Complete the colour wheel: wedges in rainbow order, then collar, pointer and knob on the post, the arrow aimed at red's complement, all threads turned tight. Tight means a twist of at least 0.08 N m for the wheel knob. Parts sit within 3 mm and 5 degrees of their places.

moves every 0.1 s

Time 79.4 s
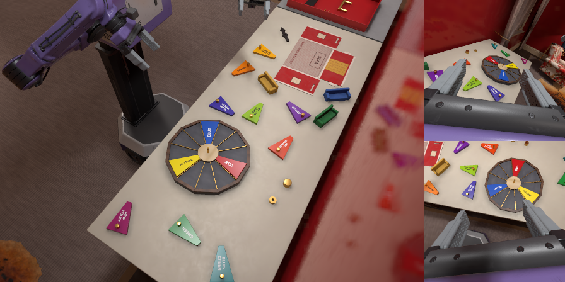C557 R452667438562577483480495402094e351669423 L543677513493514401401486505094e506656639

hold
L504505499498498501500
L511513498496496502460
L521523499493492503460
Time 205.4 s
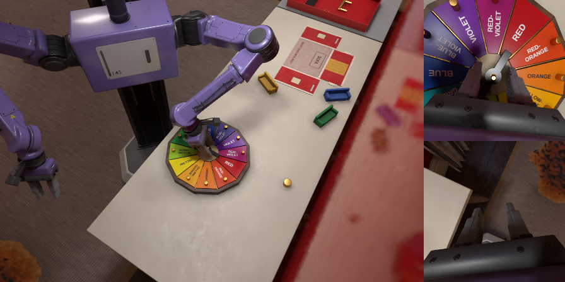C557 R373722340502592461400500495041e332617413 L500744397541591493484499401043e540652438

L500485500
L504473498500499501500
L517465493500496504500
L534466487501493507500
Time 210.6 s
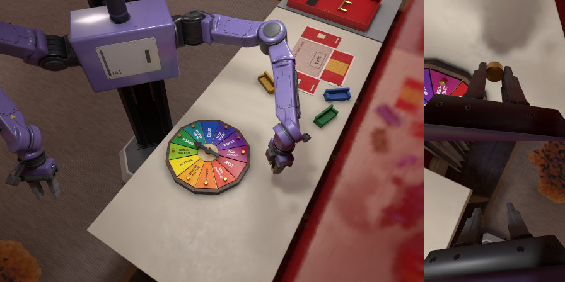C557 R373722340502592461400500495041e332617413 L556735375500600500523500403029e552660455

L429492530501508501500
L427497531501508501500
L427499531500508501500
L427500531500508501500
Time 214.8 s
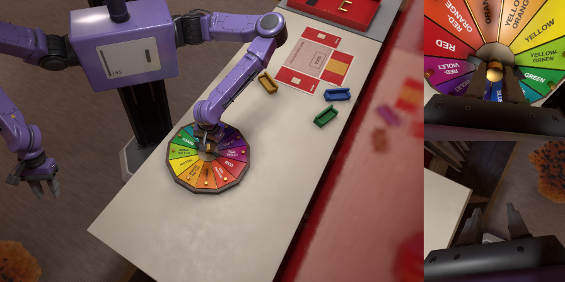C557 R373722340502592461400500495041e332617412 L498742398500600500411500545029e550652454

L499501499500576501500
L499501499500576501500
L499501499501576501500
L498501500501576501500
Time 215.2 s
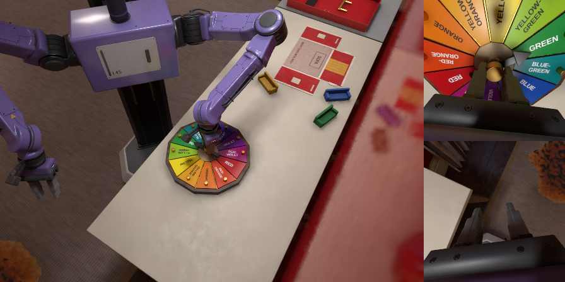C557 R373722340502592461400500495041e332617412 L499742398500600500469500595029e548649453

L498501500501576501500
L498501500501576501500
L498501500501576501500
L498501500501576501500
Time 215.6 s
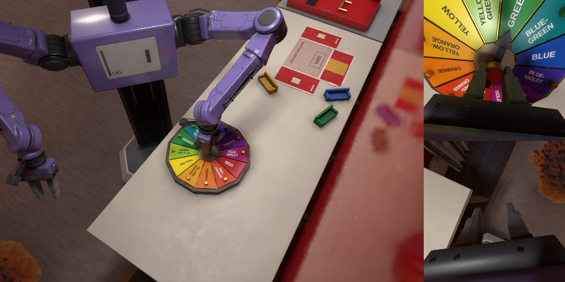C557 R373722340502592461400500495041e332617412 L499742398500600500547500588029e547647453

L498501501501576500500
L498501501501576500500
L499501501501575500500
L499501501501567500500
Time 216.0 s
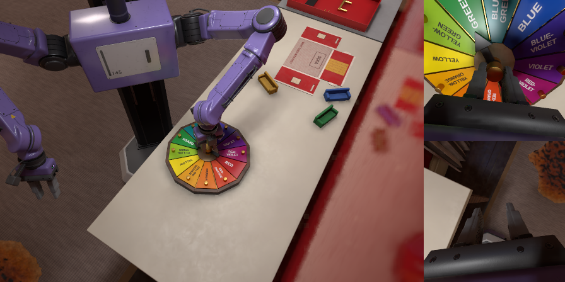C557 R373722340502592461400500495041e332617412 L498742397500600500593500538029e546645452

L499501501501556500500
L499501501501538500500
hold
hold
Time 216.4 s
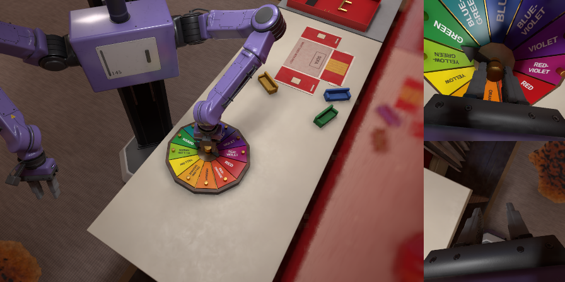C557 R373722340502592461400500495041e332617412 L498742397500600500599500489029e545644451

L499501501500503500500
hold
hold
L500500500
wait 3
L500500501500487500510
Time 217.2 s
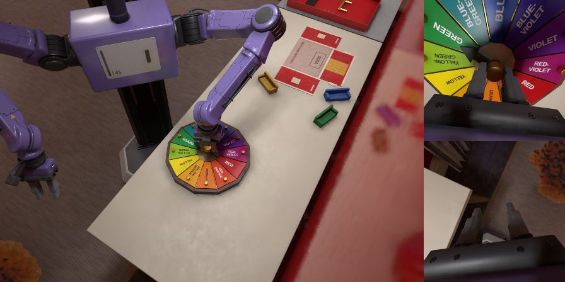C557 R373722340502592461400500495041e332617412 L498742397500600500599500487029e545644452

L499501501500472500509
L499501501500453500500
L499501500500439500500
L500501500500431500500
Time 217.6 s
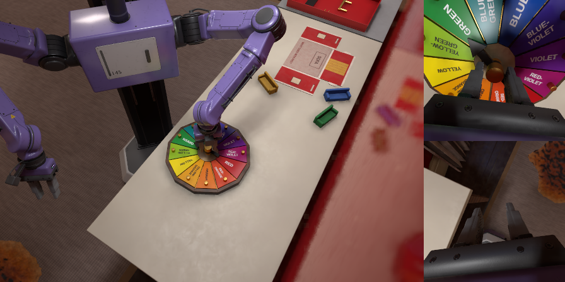C557 R373722340502592461400500495041e332617412 L498742398500600500597500525038e546644452

L500500500500426500500
L500500500500425500500
L500500500500424500500
L500500500500425499500
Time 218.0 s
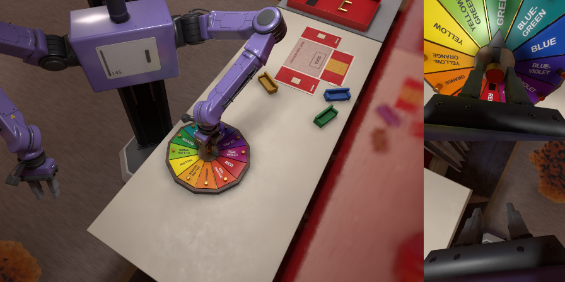C557 R373722340502592461400500495041e332617412 L498742398500600500551500586038e547646452

L500500500500425499500
L500500500500425500500
L500500500500424500500
L500500500500424500500
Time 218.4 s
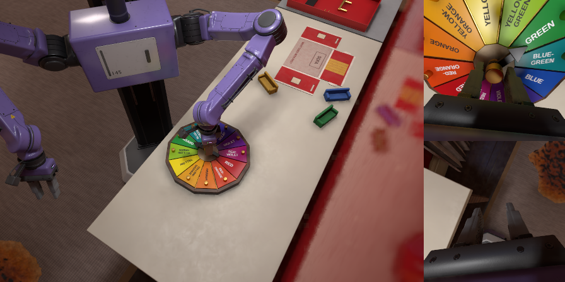C557 R373722340502592461400500495041e332617412 L498742398500600500474500596038e548648453

L500500500500424500500
L500500500500425499500
L500500500500425499500
L500500500500425499500
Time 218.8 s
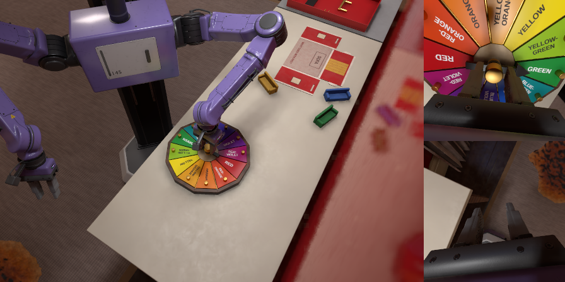C557 R373722340502592461400500495041e332617412 L498742398500600501418500557038e549651453

L500500500500424500500
L500500500500424500500
L500500500500424500500
L500500500500424499500
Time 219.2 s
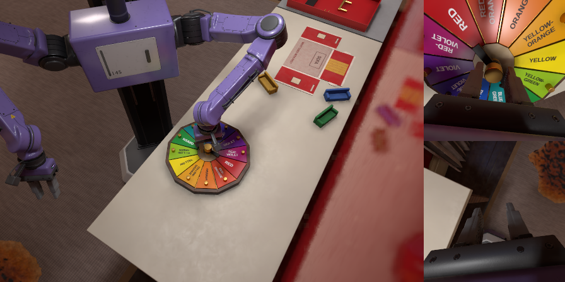C557 R373722340502592461400500495041e332617412 L498742397500600500404500470038e550653454

L500500501500424499500
L500500500500425499500
L500500501500426500500
L500500500500434500500e504512503
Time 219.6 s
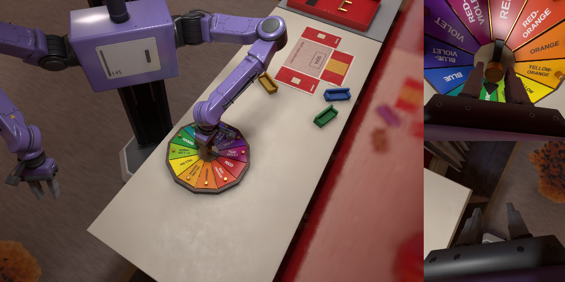C557 R373722340502592461400500495041e332617412 L498742398500600501455501411038e551656454

L500500500500444500500
L500500500500463500500
hold
L500500500500492500500
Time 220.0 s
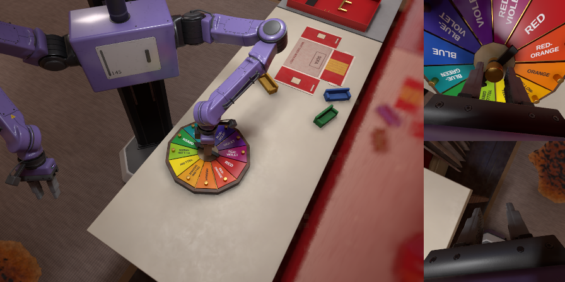C557 R373722340502592461400500495041e332617412 L498742398500600500500500400038e552658455

L500500501500497500462
hold
L500500500500500500500
hold
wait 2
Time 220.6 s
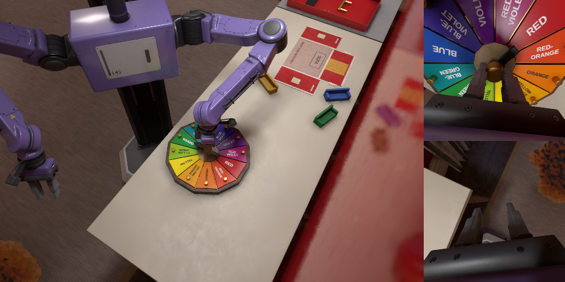C557 R373722340502592461400500495041e332617412 L498742398500600500504500400029e552658455

L500500500500514500500
L500500500500529500500
L500500500500548500500
L500500500500562500500
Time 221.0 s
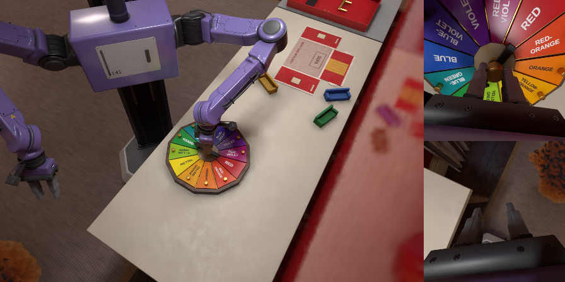C557 R373722340502592461400500495041e332617412 L498742398500600500482500402029e551657455

L500500500500570500500
L500500500500575500500
L500500499500576500500
L500500499500577501500
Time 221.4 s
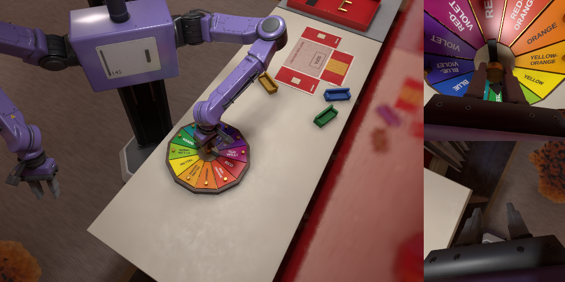C557 R373722340502592461400500495041e332617412 L498742398500600501419501441029e550655454

L500500499500577501500
L500500499500577501500
L499500499500577501500
L499500499500576501500
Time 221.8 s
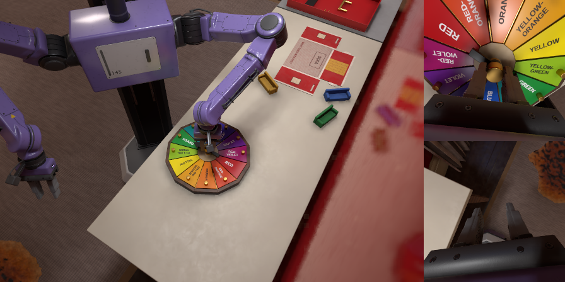C557 R373722340502592461400500495041e332617412 L498742398500600501402500519029e549652453

L499500499500576501500
L499500499500577501500
L499500499500577501500
L499500499501577501500
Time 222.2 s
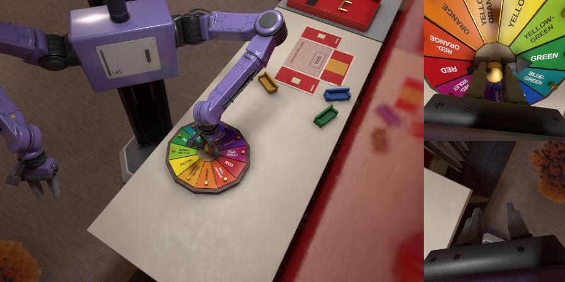C557 R373722340502592461400500495041e332617412 L499742398501600500446500584029e548649453

L498500500501577501500
L498500500501577501500
L498500500501577501500
L498500500501577501500
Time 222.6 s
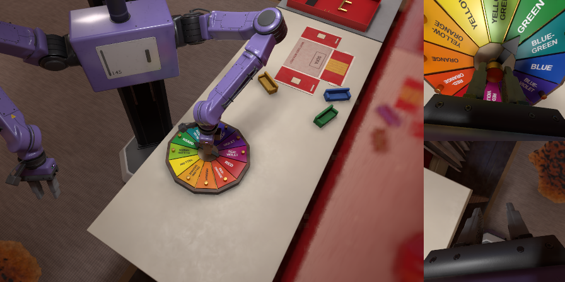C557 R373722340502592461400500495041e332617412 L499742398500600500524500597029e547646452

L498500500501577501500
L498500500501576500500
L498500501501576500500
L499500501501575500500
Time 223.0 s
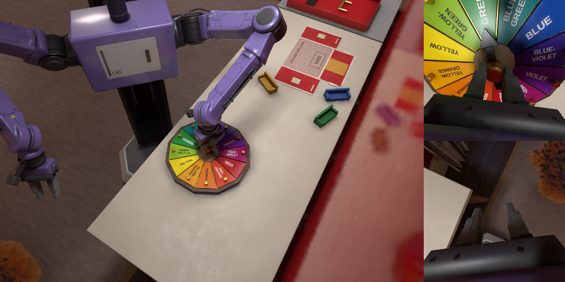C557 R373722340502592461400500495041e332617412 L498742397500600500581500558029e546644452

L499500501501568500500
L499500501501557500500
L499500501501538500500
hold
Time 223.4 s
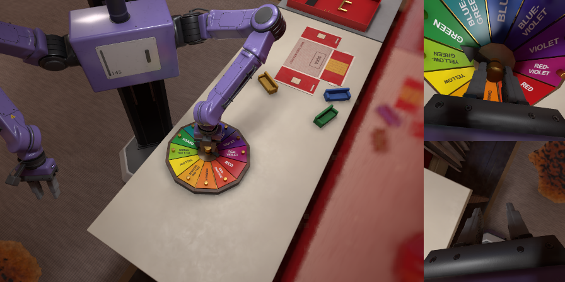C557 R373722340502592461400500495041e332617412 L498742397500600500599500487029e545643451

hold
hold
L499500501500501500500
hold
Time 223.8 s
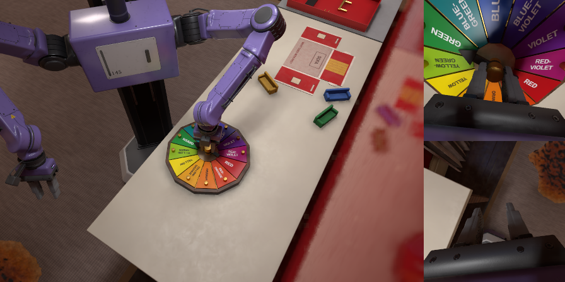C557 R373722340502592461400500495041e332617412 L498743397500600500598500480029e545643451

hold
L499500501500486500510
L499500501500471500509
L500500500500452500500
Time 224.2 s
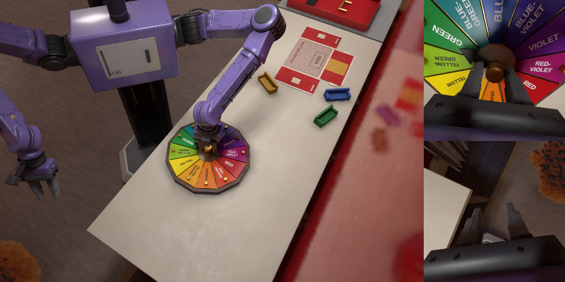C557 R373722340502592461400500495041e332617412 L498743398500600500599500489038e545643451

L500500500500439500500
L501500500500430500500
L500500500500427500500
L500500500500425500500
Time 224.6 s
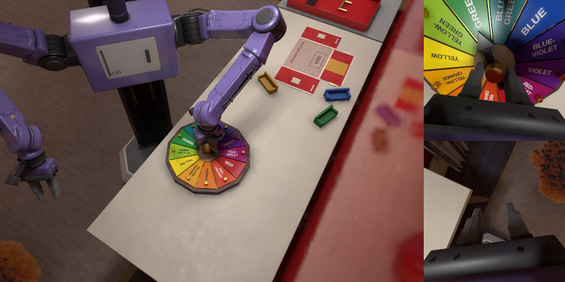C557 R373722340502592461400500495041e332617412 L498743398500600500584500554038e546645452

L500500500500425500500
L500500500500424500500e505510503
L500500500500424499500
L500500500500424499500
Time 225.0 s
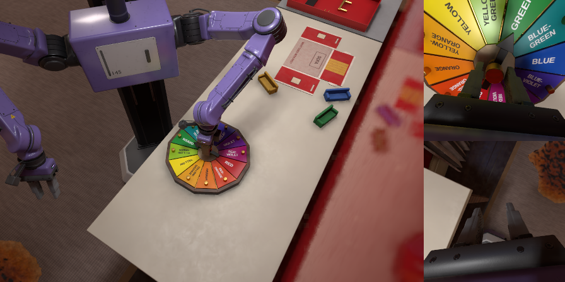C557 R373722340502592461400500495041e332617412 L498743398500600500520500598038e547647452

L500500500500425500500
L500500500500425500500
L500500500500425500500
L500500500500424500500
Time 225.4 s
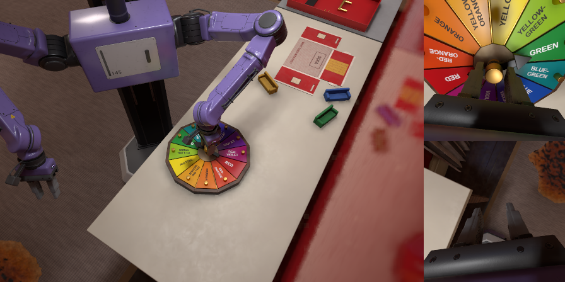C557 R373722340502592461400500495041e332617413 L498743398500600500444500583038e548649453

L500500500500424500500
L500500500500424499500
L500500500500425499500
L500500500500425499500
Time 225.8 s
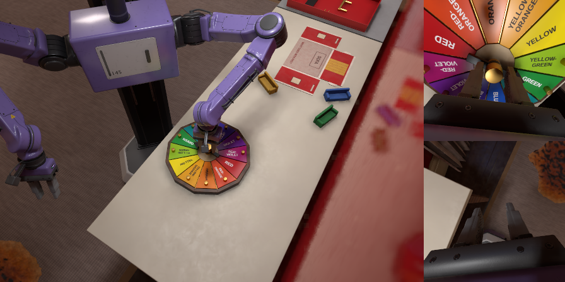C557 R373722340502592461400500495041e332617412 L498743398500600501402500517038e549652453

L500500500500425500500
L500499500500424500500
L500500501500424500500
L500500500500424499500
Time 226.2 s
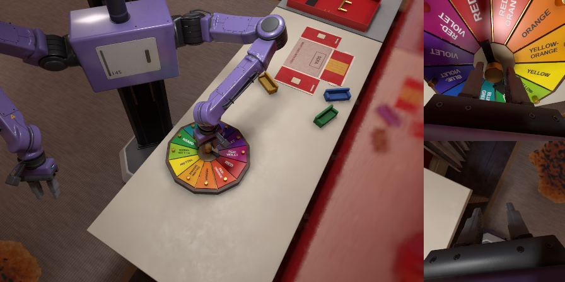C557 R373722340502592461400500495041e332617412 L498742398500600501419500441038e550654454

L500500500500426499500
L500500500500434499500
L500500500500444500500
L500500501500463500500
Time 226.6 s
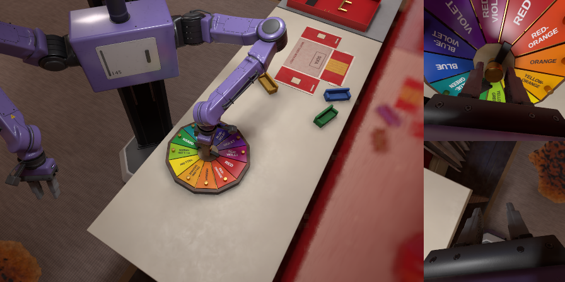C557 R373722340502592461400500495041e332617412 L498743398500600500479501402038e551657455

L500500500500479500500
L500500500
L500500500500498500462
hold
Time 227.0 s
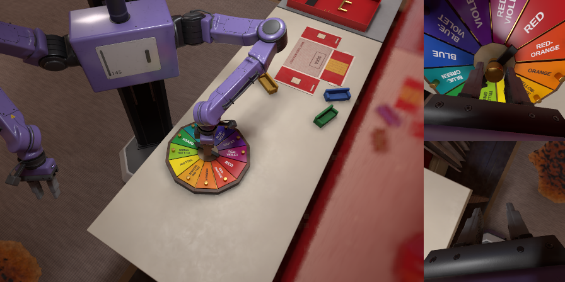C557 R373722340502592461400500495041e332617412 L498743398500600501497501400030e551657455

hold
L500500500500500500500
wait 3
L500500500500513500500
L500500500500528500500
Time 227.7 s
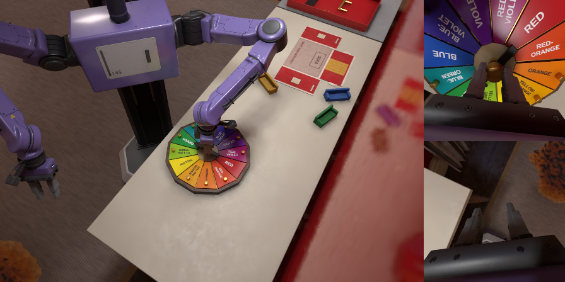C557 R373722340502592461400500495041e332617413 L498743398500600501497501400029e551657455

L500500500500548500500
L500500500500561501500
L500500500500570501500
L500500500500573501500
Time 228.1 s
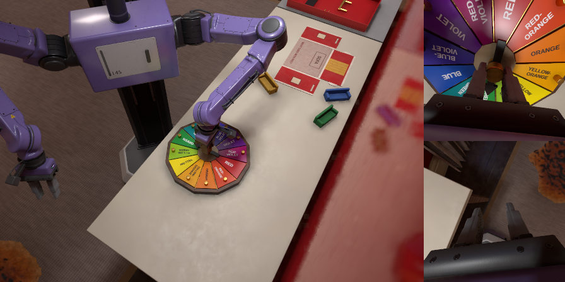C557 R373722340502592461400500495041e332617412 L498743398500600501443501418029e551655454

L500500499500575501500
L500500499500575501500
L500500499500576501500
L499500499500576501500e498496498
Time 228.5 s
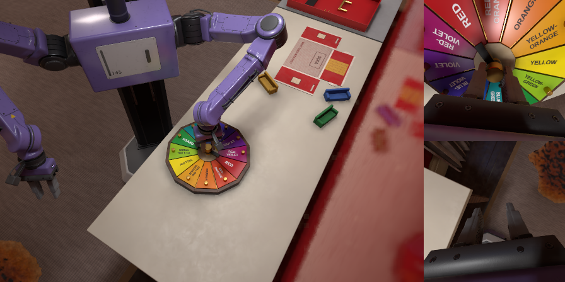C557 R373722340502592461400500495041e332617412 L498743398500600501401500483029e549652453

L499500499500576501500
L499500499500576501500
L499500499500576501500
L499500499500575501500
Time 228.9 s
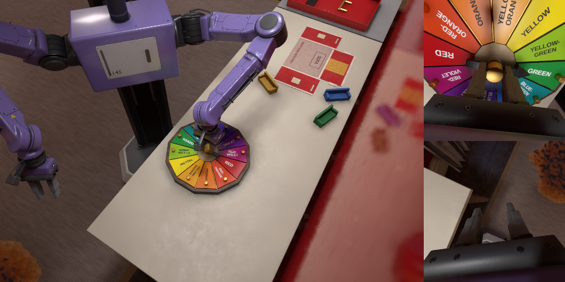C557 R373722340502592461400500495041e332617412 L498743398501600500420501559029e549650453

L499500499500575501500
L499500500501575501500
L498500500501576501500
L498500500501576501500
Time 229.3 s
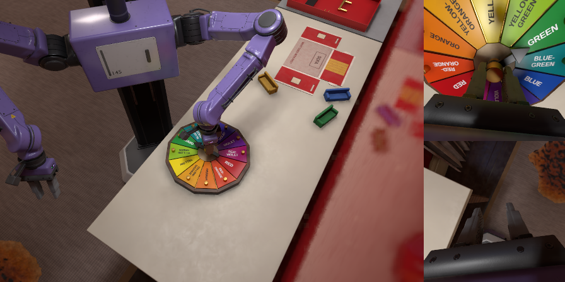C557 R373722340502592461400500495041e332617412 L499743398501600500486500599029e548648452

L498500500501576501500
L498500500501576501500
L498500500501576501500
L498500500501576500500
